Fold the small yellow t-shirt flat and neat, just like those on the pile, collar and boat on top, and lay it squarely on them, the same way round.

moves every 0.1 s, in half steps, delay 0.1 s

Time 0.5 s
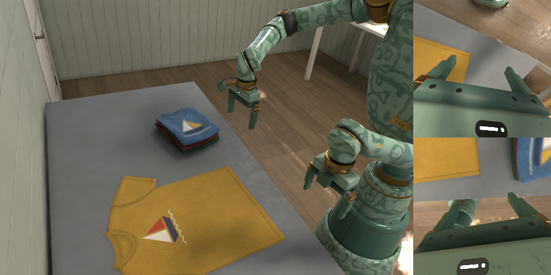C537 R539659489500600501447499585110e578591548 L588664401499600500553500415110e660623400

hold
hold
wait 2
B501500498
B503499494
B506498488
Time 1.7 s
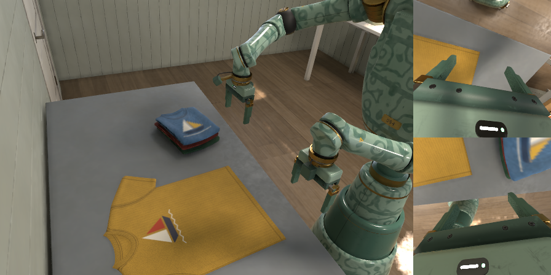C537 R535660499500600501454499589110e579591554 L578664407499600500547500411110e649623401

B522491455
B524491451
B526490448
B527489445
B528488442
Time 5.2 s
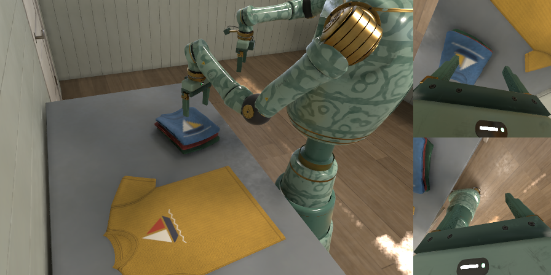C537 R548656589501600501526499597099e615593611 L498660503500600501436500423099e543624450

R495486420498486500496 L466482443500536500496
R495486422500488500500 L466482445498534500500
R495484422500488500497 L466482445498534500497
R495484422500486500500 L466482445500534498500e466482447
R497486420500486498496 L466482443500536500496e456472434
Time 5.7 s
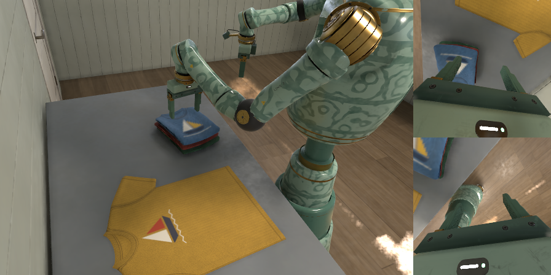C537 R546652568500600501514499599089e606595607 L488655489500600501414500449089e537622440

R495484420498488498500 L463484442500536500500e458466432
R495484420498488500497 L464482444500536500497e468470443
R495484422500486500500 L466482445500534500500e479478458
R497486422500486500496 L468482445500534500496e487484469
R497484420500486500500 L466482443500536500500e489486473
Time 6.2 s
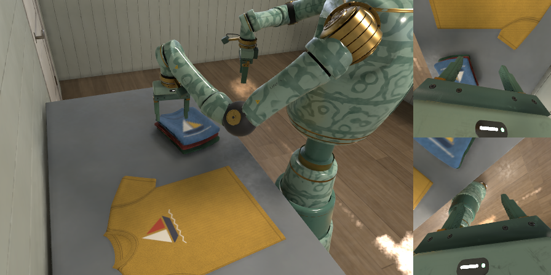C537 R544647545501600501501499600078e590597598 L478650472500600500401500483078e528614423

R495484420500488500497 L466482443500536500497e489486477
R495484420498488500500 L466482443500536500500e490486479
R495486422498486500496 L466482445500534500496
R497486422498486500500e452500447 L466482445500534500500
R497484422500486500497e451498441 L466482445500536500497
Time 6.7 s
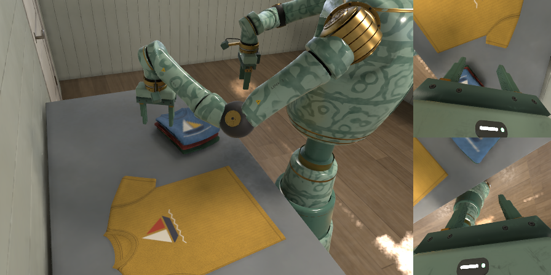C537 R543644526500600500490500599071e578597588 L469646459500600501401500513071e526611418

R495484422500488500500e455496441 L468482445500536500500
R495484420500488500496e457494436 L466482445500536502496
R495484422498486500500 L466482443500536502500
R497484422498486500497 L466482445498536500497
R497484422500488500500 L466480445498534500500
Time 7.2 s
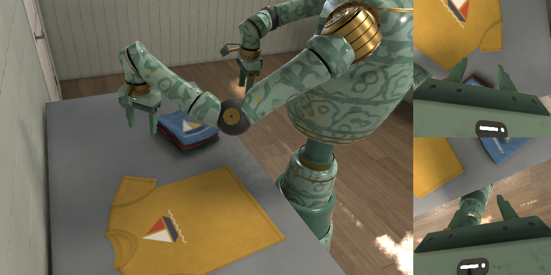C537 R541640505501600500477500597064e566595572 L460642444500600501411500546064e522606414

R497486422500488502496e472492429 L466480445500534502496
R495484420498486502500e478496428 L468482443500536502500
R497484420498486500497e482494428 L468482443500536500497
R495484422498488500500e484490425 L466480445500536500500
R496486424500488500497e490490427 L466482447500536502497
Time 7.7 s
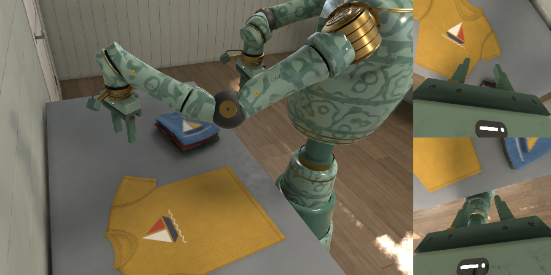C537 R540636483501600500466500594054e558592552 L450637429501600500431500572054e518599411

R496486430500488502500e494492430 L468484451498532502500
R499488440498490502500 L475484457498528502500
R499490454498492500500 L480488468500522502500
R499492470498494500500 L486492479500514502500
R500496484 L493496491
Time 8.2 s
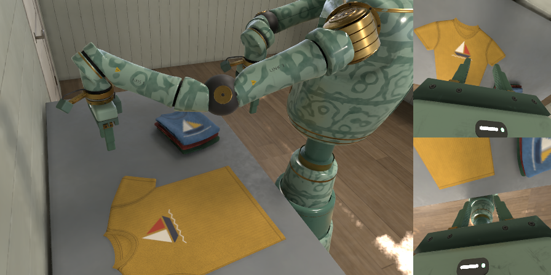C537 R539633466500600501457500590051e556590535 L443633417500600500453500588051e514590410

hold
L502498500
hold
hold
R500504500e494492503 L500506500
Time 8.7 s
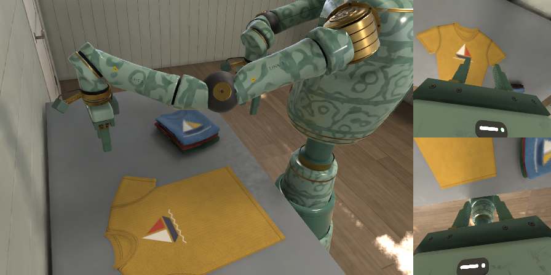C537 R539633464500600500456500590051e556589533 L442633416500600500455500589051e513588410

R500514500e487484506 L500514500e498514504
R500526500e483488508 L500524502e498528502
R500534502e483498508 L500536502e498538500
R502542500e487506506 L500544500e498544498
R502548500e488514503 L500548500e498546498
